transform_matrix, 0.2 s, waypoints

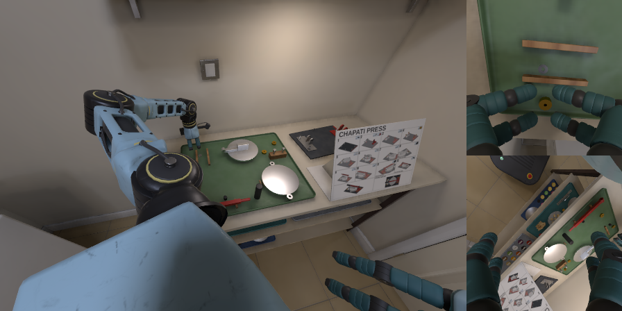R 263 -24 1157, 1 39 -92, -48 81 34, 112, tips 19 -66 131, 19 66 131, -19 66 131, -19 -66 131. L 215 679 894, -1 -1 -100, -22 -97 1, 15, tips 19 16 109, 19 -15 109, -19 -15 109, -19 15 109. Base. Head 60 46. Camera 91 73 1437, 35 60 -72, 87 -50 0
right matrix: -0.878 -0.478 0.007 0.263 -0.438 0.810 0.390 -0.024 -0.192 0.339 -0.921 1.157; gripper: 0.112; thumb: 0.019 -0.066 0.131; index: 0.019 0.066 0.131; middle: -0.019 0.066 0.131; ring: -0.019 -0.066 0.131
left matrix: 0.974 -0.225 -0.006 0.215 -0.225 -0.974 -0.012 0.679 -0.004 0.013 -1.000 0.894; gripper: 0.015; thumb: 0.019 0.016 0.109; index: 0.019 -0.015 0.109; middle: -0.019 -0.015 0.109; ring: -0.019 0.015 0.109
base: 0.000 0.000 0.000
head: 1.047 0.798

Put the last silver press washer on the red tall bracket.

right matrix: -0.878 -0.479 0.007 0.263 -0.439 0.810 0.390 -0.025 -0.192 0.339 -0.921 1.157
left matrix: 0.974 -0.226 -0.005 0.216 -0.226 -0.974 0.002 0.681 -0.006 -0.001 -1.000 0.840; index: 0.019 -0.016 0.109; ring: -0.019 0.016 0.109
